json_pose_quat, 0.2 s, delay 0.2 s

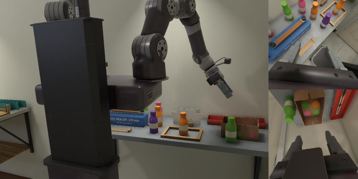R 438 -450 212, 0 -58 -81, 100 0 0, 70. L 305 126 221, 35 -50 -79, -82 -57 -1, 70. Base. Camera -721 -461 472, 90 39 -20, 39 -92 -6
{"right": {"position": [0.438, -0.450, 0.212], "rotation": [0.216, 0.674, 0.672, -0.218], "gripper": 0.070}, "left": {"position": [0.305, 0.126, 0.221], "rotation": [0.149, 0.837, -0.439, 0.289], "gripper": 0.070}, "base": [0.000, 0.000, 0.000]}

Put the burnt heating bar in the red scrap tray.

{"done": true}
